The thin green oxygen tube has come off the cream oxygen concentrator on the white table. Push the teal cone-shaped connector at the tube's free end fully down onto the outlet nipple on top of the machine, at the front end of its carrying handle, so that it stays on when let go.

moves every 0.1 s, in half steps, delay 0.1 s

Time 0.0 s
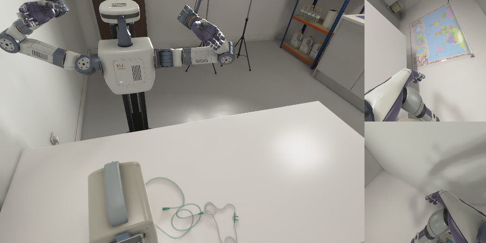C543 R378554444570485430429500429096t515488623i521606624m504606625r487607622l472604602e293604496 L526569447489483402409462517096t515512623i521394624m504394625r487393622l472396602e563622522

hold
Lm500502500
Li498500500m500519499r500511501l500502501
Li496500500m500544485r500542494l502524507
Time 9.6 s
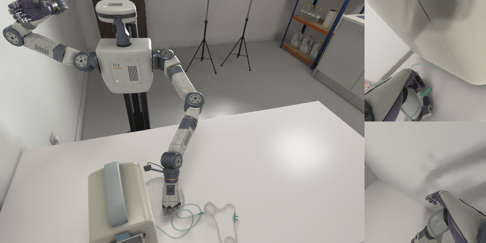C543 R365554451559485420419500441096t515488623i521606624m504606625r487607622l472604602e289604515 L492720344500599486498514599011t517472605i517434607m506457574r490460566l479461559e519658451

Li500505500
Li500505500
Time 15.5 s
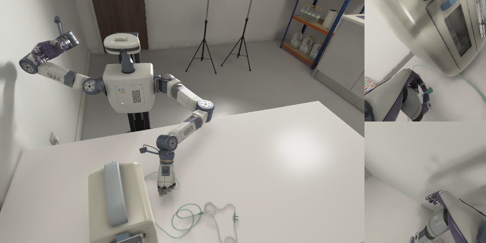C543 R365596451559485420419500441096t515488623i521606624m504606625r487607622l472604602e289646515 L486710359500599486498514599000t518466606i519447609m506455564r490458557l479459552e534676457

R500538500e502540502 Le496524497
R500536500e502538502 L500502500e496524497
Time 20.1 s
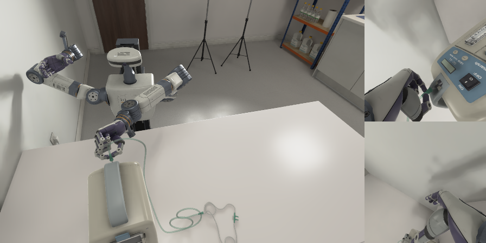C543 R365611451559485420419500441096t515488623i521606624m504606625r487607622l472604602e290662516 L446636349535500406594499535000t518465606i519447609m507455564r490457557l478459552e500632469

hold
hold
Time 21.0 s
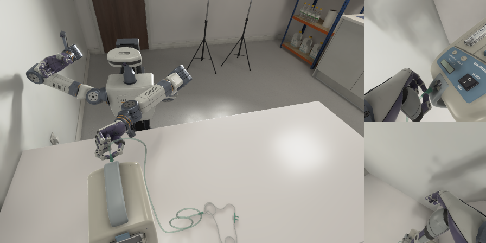C543 R365611451559485420419500441096t515488623i521606624m504606625r487607622l472604602e290662516 L446637349535500406594500535000t518465606i519446609m507455564r490457557l478459552e500632468

L500506500
hold
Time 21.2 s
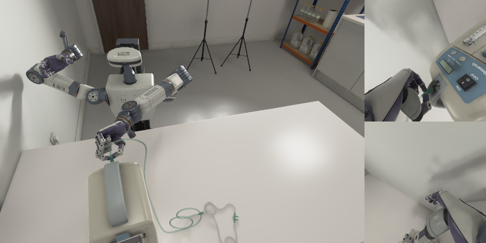C543 R365611451559485420419500441096t515488623i521606624m504606625r487607622l472604602e290662516 L446638349535500406594500535000t518465606i519446609m507455564r490457557l478459552e501633468

hold
hold
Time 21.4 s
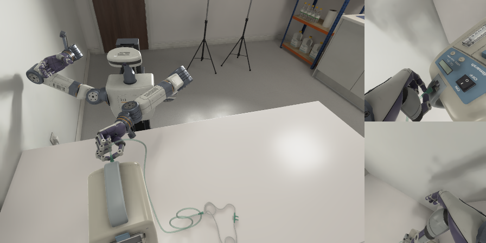C543 R365611451559485420419500441096t515488623i521606624m504606625r487607622l472604602e290662516 L446638349535500406594500535000t518465606i519446609m507455564r490457557l478459552e501633468

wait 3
L500502502
hold
L500506502
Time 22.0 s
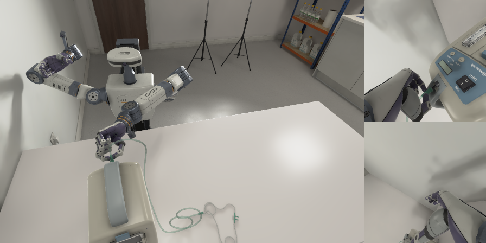C543 R365611451559485420419500441096t515488623i521606624m504606625r487607622l472604602e290662516 L446638349535500406594500535000t518465606i519446609m507455564r490457557l478459552e501633468

L498510502
L498512500
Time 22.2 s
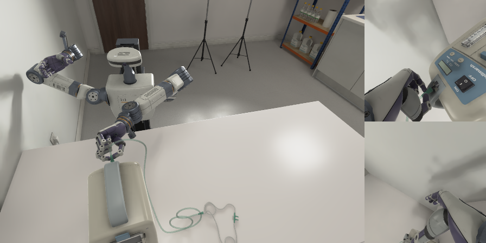C543 R365611451559485420419500441096t515488623i521606624m504606625r487607622l472604602e290662516 L446639349535500406594499535000t518465606i519446609m507455564r490457557l478459552e501633468

L500510500
L502506500
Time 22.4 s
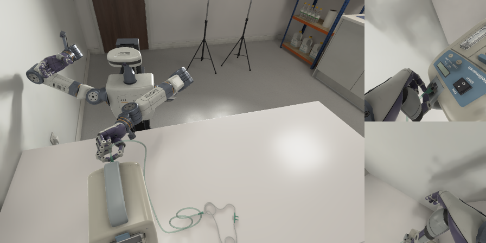C543 R365611451559485420419500441096t515488623i521606624m504606625r487607622l472604602e290662516 L446640349535500406594499535000t517465606i519446609m507455564r490457557l478459552e502634467

hold
L500504498
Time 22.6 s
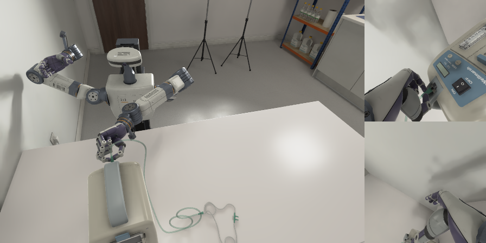C543 R365611451559485420419500441096t515488623i521606624m504606625r487607622l472604602e290662516 L446641349535500406594500535000t517465606i519446609m507455564r490457557l478459552e502634467

Li501506497
Lt501495497i502507496r500500499
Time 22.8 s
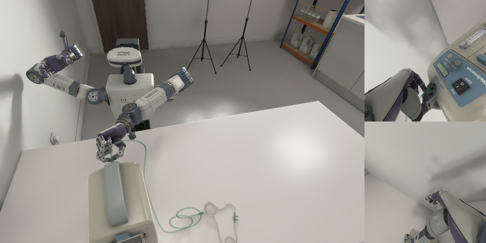C543 R365611451559485420419500441096t515488623i521606624m504606625r487607622l472604602e290662516 L446641349535500406594500535000t517465606i519446609m507455564r490457557l478459552e502634467

Lt501494497i502508496m500500499l500499499
L500504500500508500500t501489494i502512493m500500501e510504499
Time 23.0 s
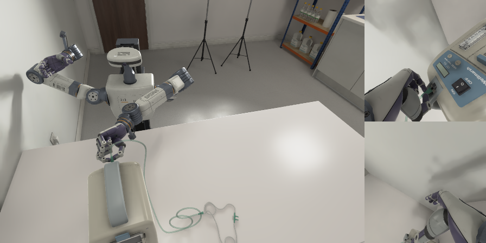C543 R365611451559485420419500441096t515488623i521606624m504606625r487607622l472604602e290662516 L446641349535500406594500535000t517465606i520446609m507455564r490457557l478459552e502634467

L498510498500520500500t502483489i502517488l501500500e522510499
L500514498500522500500t503481488i503518487m499500500l501500500e529516496
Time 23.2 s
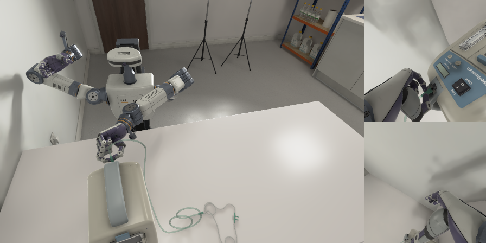C543 R365611451559485420419500441096t515488623i521606624m504606625r487607622l472604602e290662516 L446641349531500405595500531000t517465606i520447609m507455564r490457556l478458551e503634467

L503518496500516500500t504480487i503519486m500500499e527518494
L503522496500512500500
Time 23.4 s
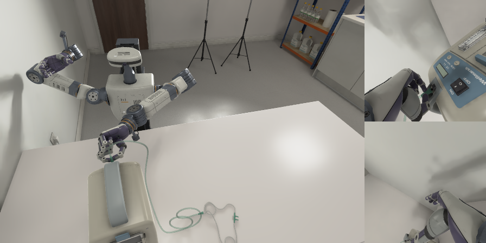C543 R366611451559485420419499441096t515488623i521606624m504606625r487607622l472604602e289662515 L445641349524500403597500524000t516465606i519447609m506455564r490457556l478458551e506636467

L501524494502510500500
L503528494502508500500
